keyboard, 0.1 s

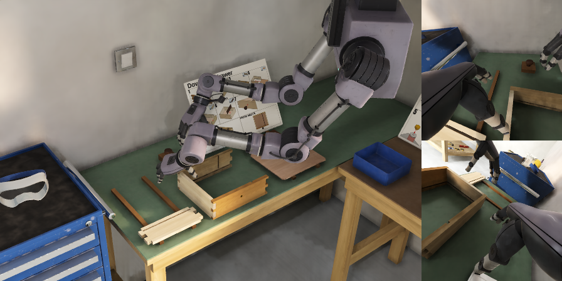R -43 1170 1781, 14 99 -7, -70 5 -71, 96, tips 15 -12 123, 26 104 125, 5 106 126, -16 106 122, -39 99 105. L -105 1155 1541, 19 91 38, 95 -6 -32, 96, tips 15 12 123, 26 -106 124, 5 -106 125, -16 -106 122, -39 -100 104. Base. Camera 1281, 0 55 83, 100 -1 0

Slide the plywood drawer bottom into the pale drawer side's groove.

B -6 4 -1.0
